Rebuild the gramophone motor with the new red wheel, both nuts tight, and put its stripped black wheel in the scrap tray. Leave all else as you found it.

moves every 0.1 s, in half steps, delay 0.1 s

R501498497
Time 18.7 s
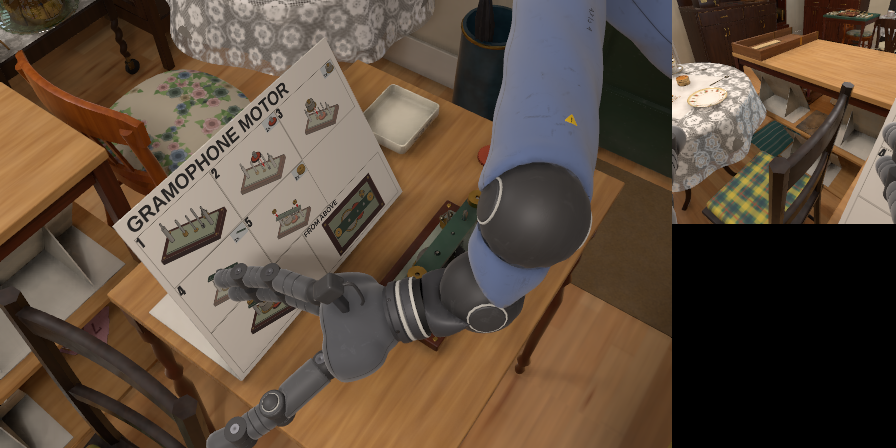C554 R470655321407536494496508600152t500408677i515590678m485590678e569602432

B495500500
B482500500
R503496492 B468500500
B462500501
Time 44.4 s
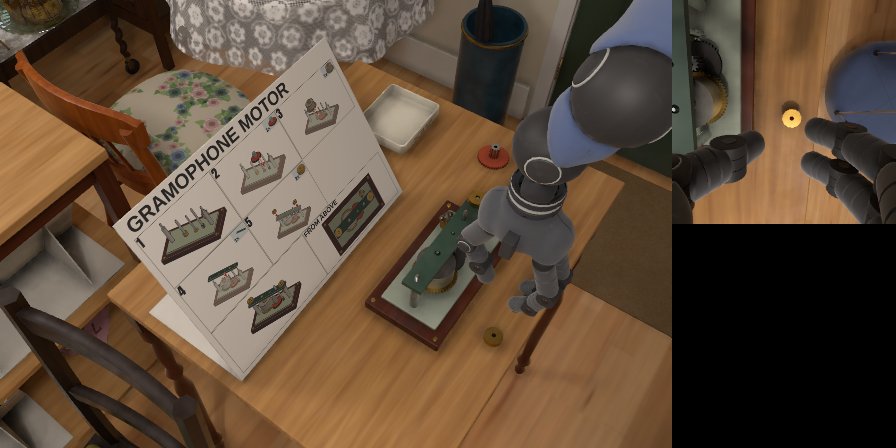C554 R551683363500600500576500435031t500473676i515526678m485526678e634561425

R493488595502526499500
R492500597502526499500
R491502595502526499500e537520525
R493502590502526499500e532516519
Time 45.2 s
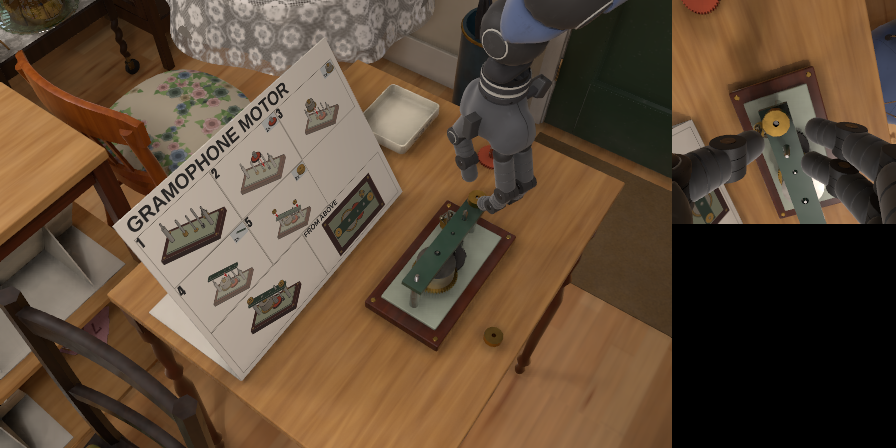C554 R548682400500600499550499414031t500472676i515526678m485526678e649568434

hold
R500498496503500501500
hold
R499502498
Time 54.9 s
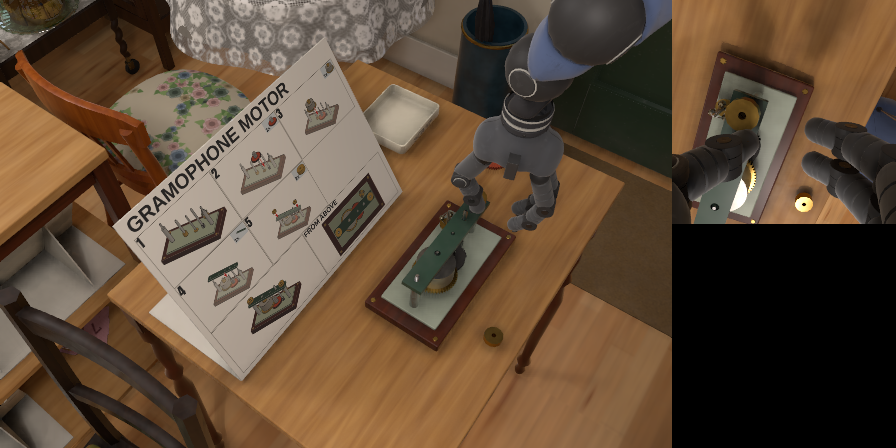C554 R557690392499600501594501466032t500472677i515526678m485526678e653569436

R514504533t500501500
R504498531
R494496527t500497501
R484496524t500496501
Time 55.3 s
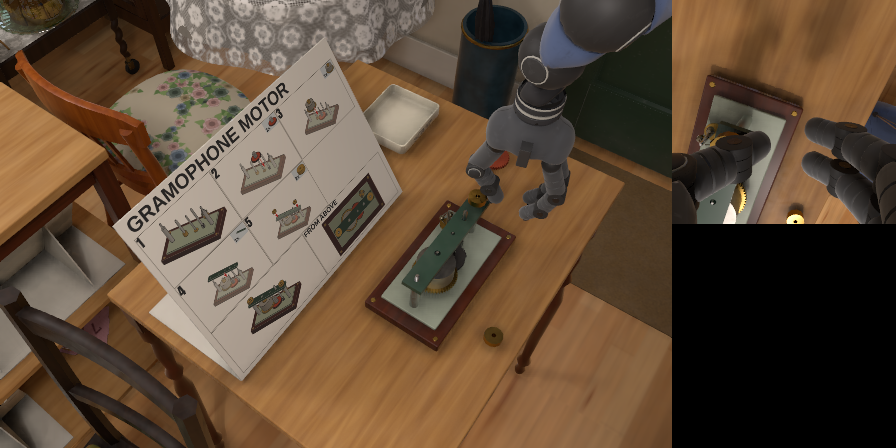C554 R560691400500600500593500464026t500478676i515526678m485526678e657570437

R477498517t500495501
R469500504t500493501
R466498493t500492502
R469498478t500491502
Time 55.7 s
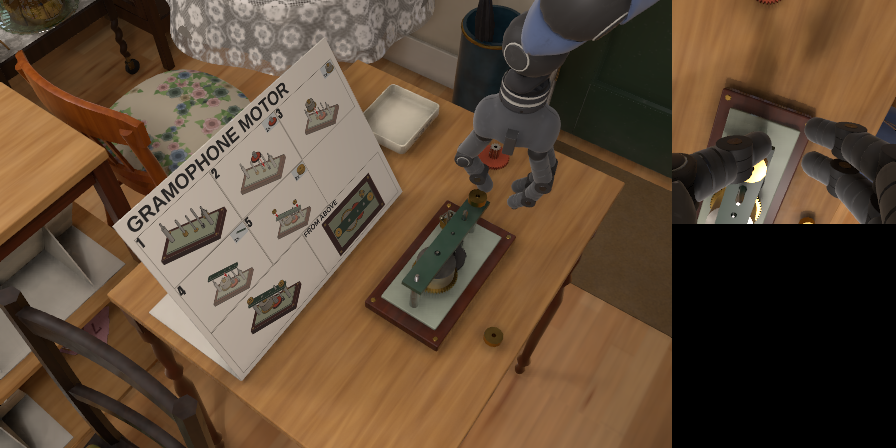C554 R555691404500600500593500464026t500477675i515526678m485526678e652570437

R476498465t500493502e472494490
R486496462
R498492464
R509494466t500504499
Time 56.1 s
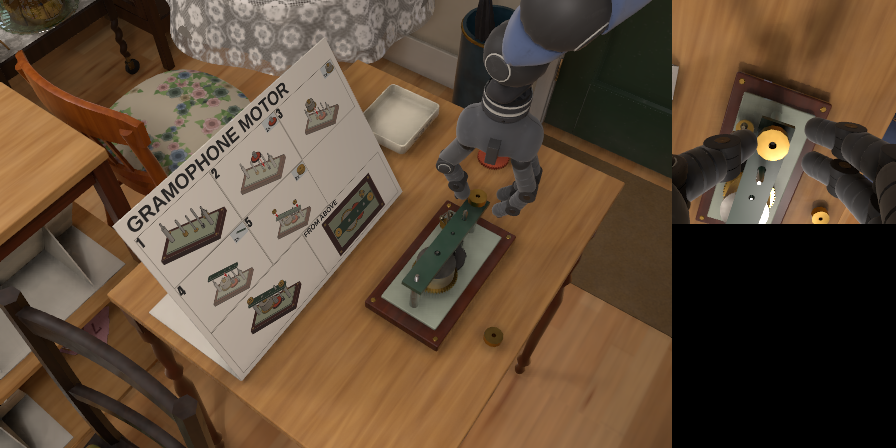C554 R550690398500600501593500464037t500466678i515526678m485526678e647568434

R519496472t500505499
R528498479t500507499
R534500492t500508498
R535504507t500509498
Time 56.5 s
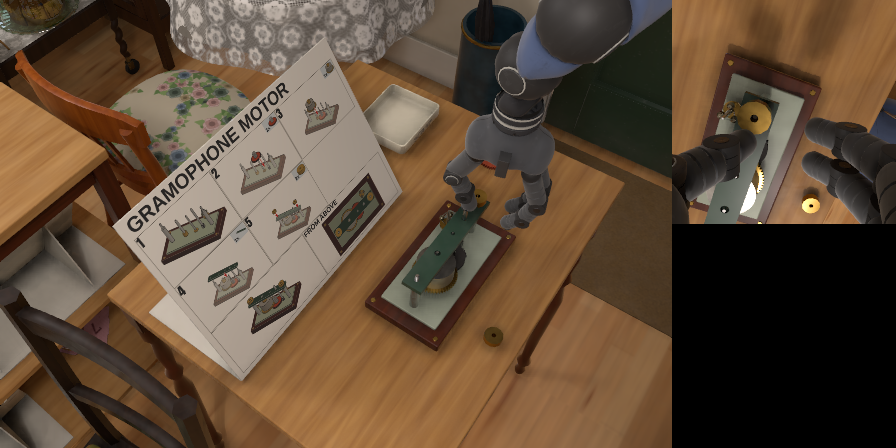C554 R554689392500600501594501465037t500467678i515526678m485526678e650568435

R531506522t500508498e531508511
R522506532
R509500531
R499498529t500497501
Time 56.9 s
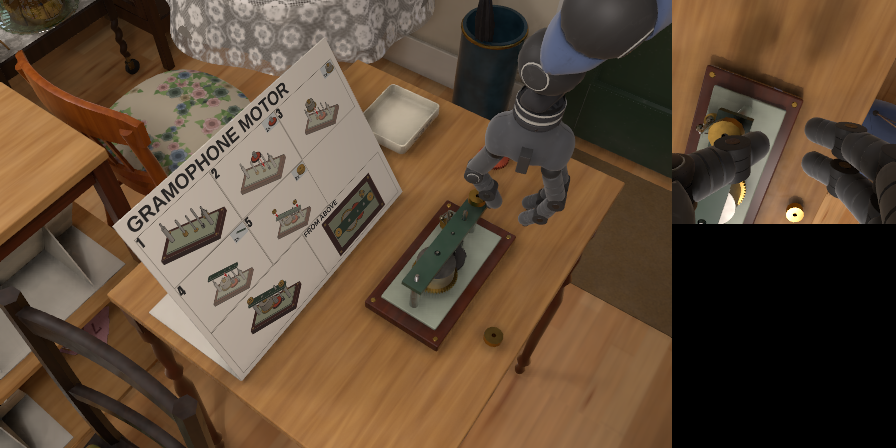C554 R560691397500600500594500465026t500478675i515526678m485526678e657570437

R491496524t500496501
R480498519t500495502
R472498512t500495502
R467498499t500493502
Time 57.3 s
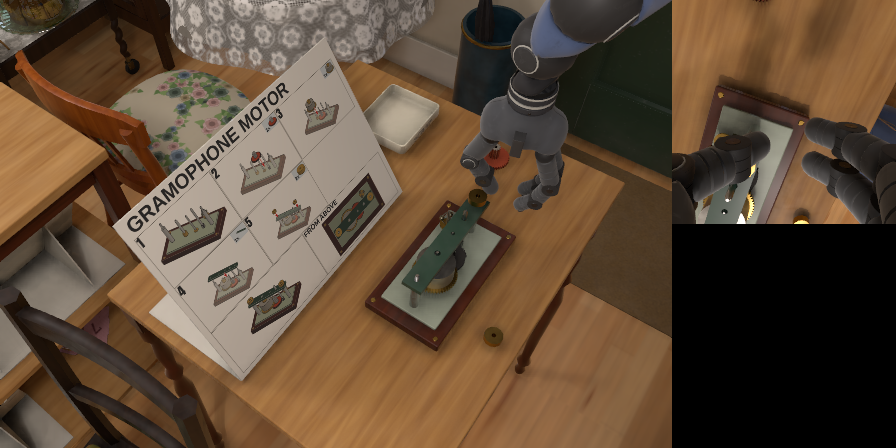C554 R558690403500600500593500464026t500478675i515526678m485526678e655571437

R466498486t500492502e468496492
R472498471t500491502e470494491
R477500471e472500495
R477500488e478504499
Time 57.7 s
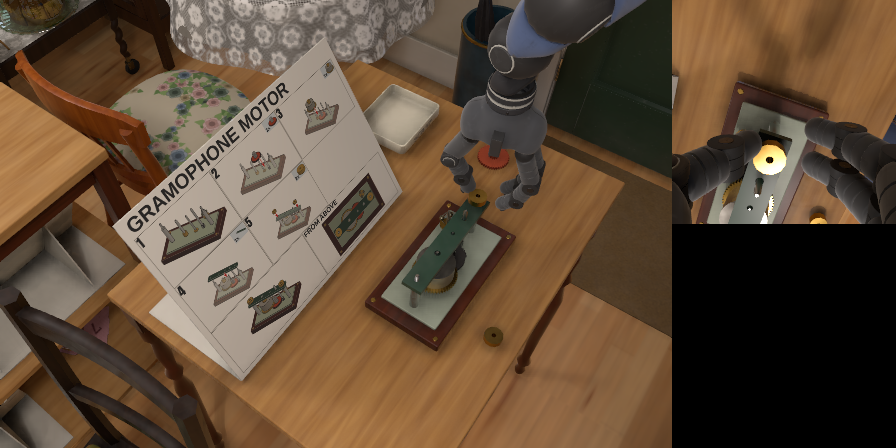C554 R551690401500600501593500464036t500467678i515526678m485526678e648569435

R483500501t500502500
R493500503t500504499
Rt500504499
hold
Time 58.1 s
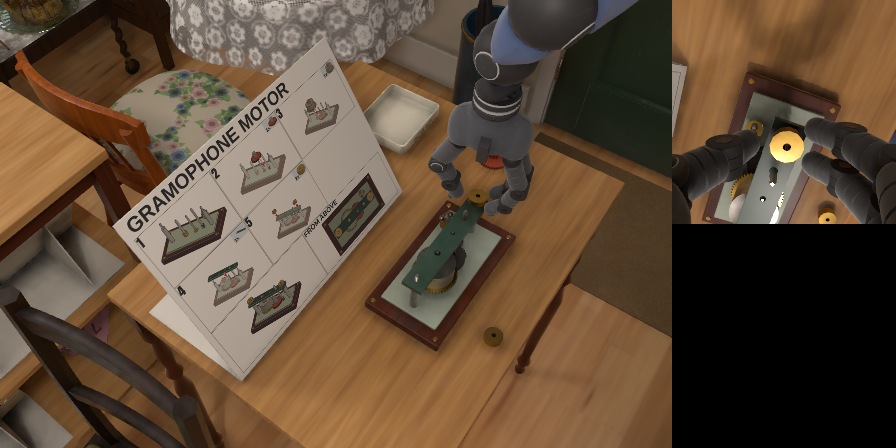C554 R548691401500600500593500464033t500470677i515526678m485526678e646569435

hold
Rt500501500
R502498495
R510496493
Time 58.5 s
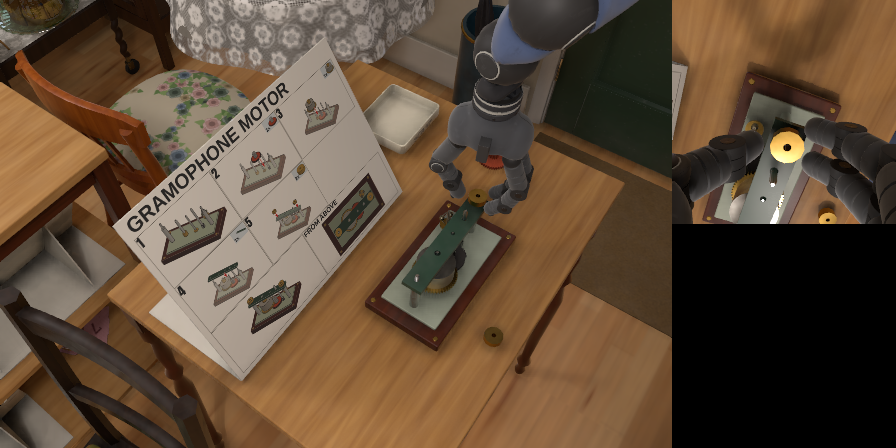C554 R548691401500600500593500464031t500472677i515526678m485526678e646569435

R519494488
R515492478
R504492470
R507494466t500506499
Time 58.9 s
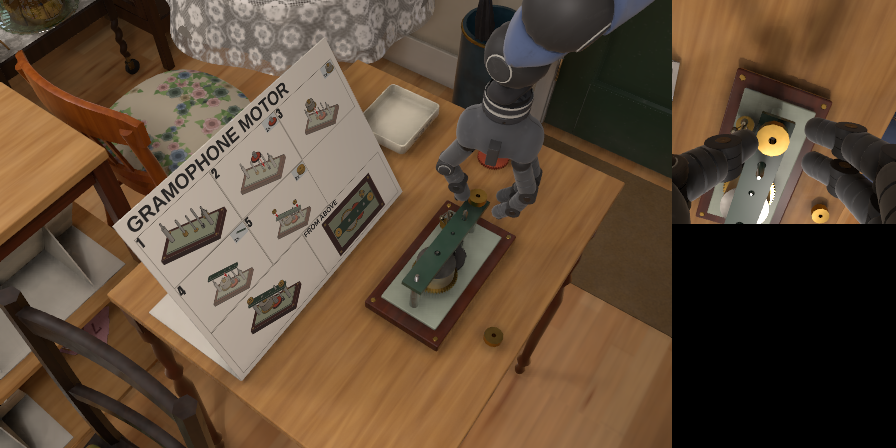C554 R550690397500600501593500464036t500467678i515526678m485526678e647569435

R517496469t500507498
R528498479t500508498
R533500490t500508498e527502508
R532502504t500509498e530504509
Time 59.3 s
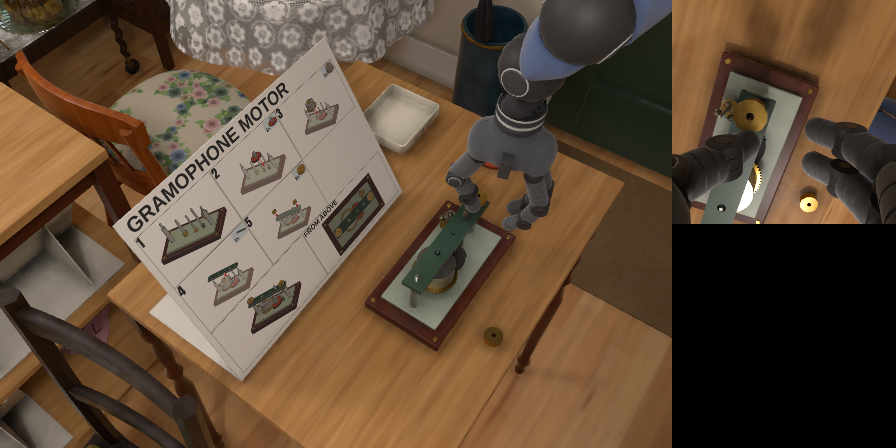C554 R555690392499600501594501465031t500472676i515526678m485526678e650568435

R529502518499502498500e532510513
R522502525e529510512
R511500526t500499500
R500498526t500497501
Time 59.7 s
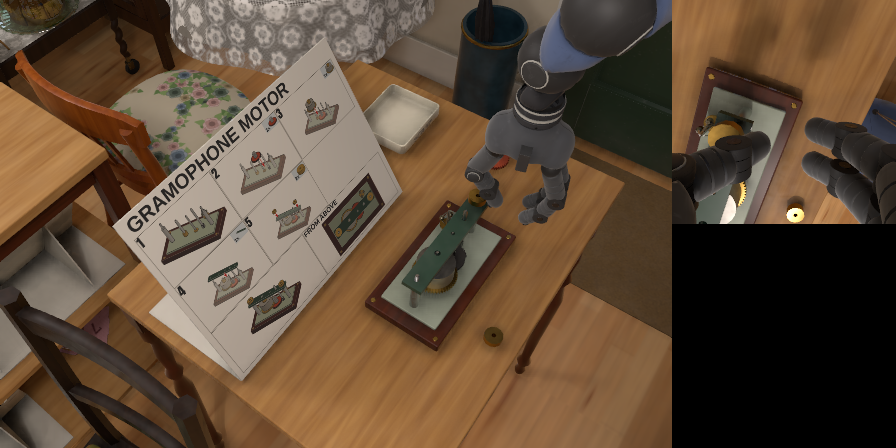C554 R560690397500600500593500464025t500478675i515526678m485526678e656570437

R494496527t500495501
R483498522t500494502
R474498515t500493502
R468498503t500492502
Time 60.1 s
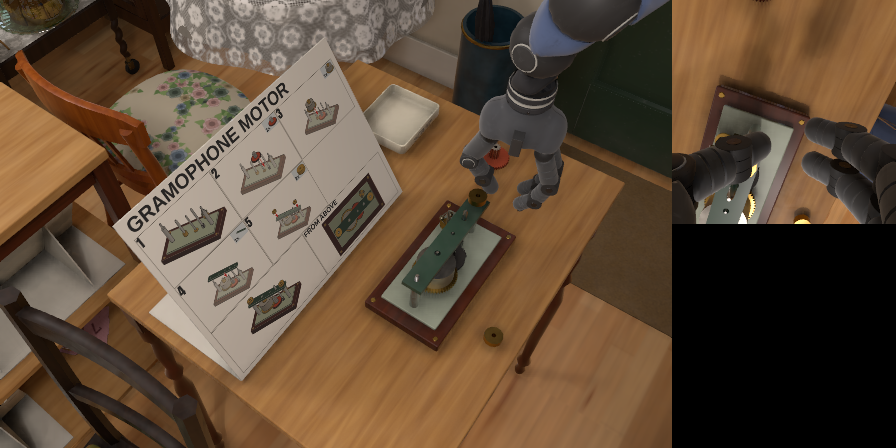C554 R557690403500600500593500464025t500479675i515526678m485526678e655571437

R466498491t500490503
R468498477t500490503e471496493
R476500469t500493502e473496492
R480502483e480502498
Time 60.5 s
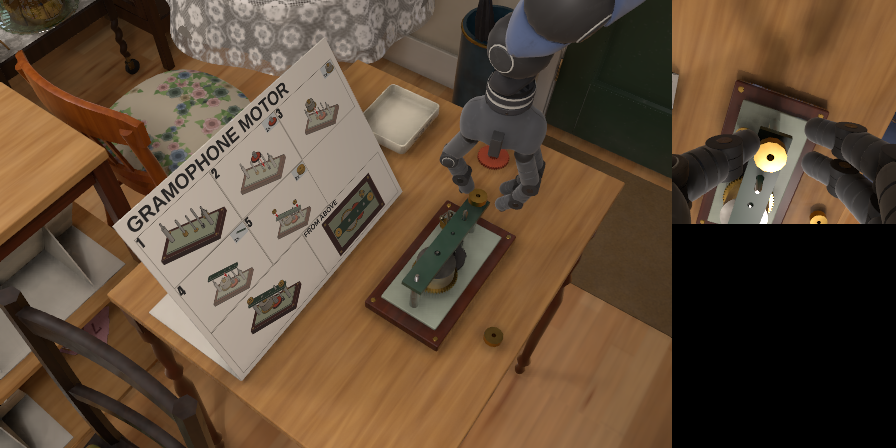C554 R551690400500600500593500464036t500467678i515526678m485526678e648569435

R480502500500506500500t500501500
R486500504500538500500t500503499
R496500500501570502500t500505499e501518513
R501498497501584502500
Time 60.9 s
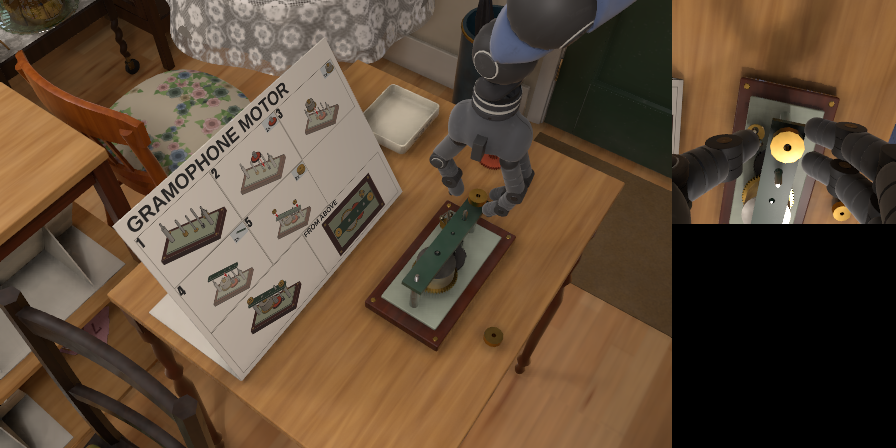C554 R548691401500600500579500439034t500470677i515526678m485526678e646571436

R501496497500582500500e503516512
R498496496500550500500
R498498496500516500500
hold
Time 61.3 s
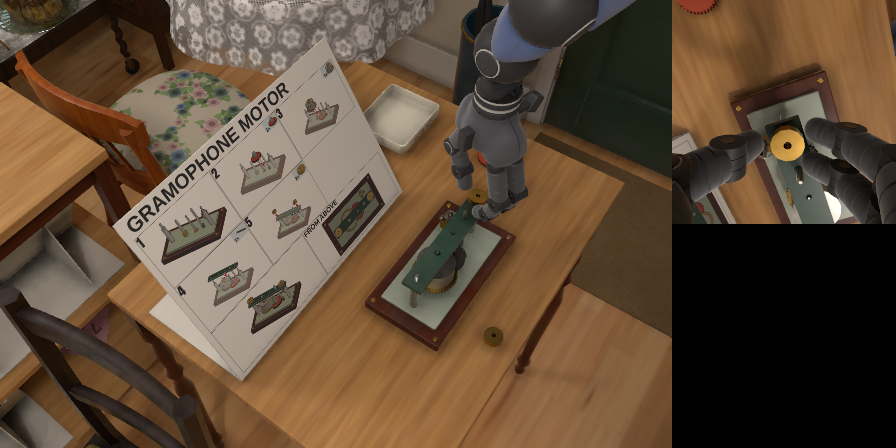C554 R548691401500600500549500413032t500472677i515526678m485526678e646573437

hold
Rt500505500i500496500m500496500
Rt500506500i500495500m500495500
Rt500506500i500495500m500495500
Rt500506500i500495500m500495500
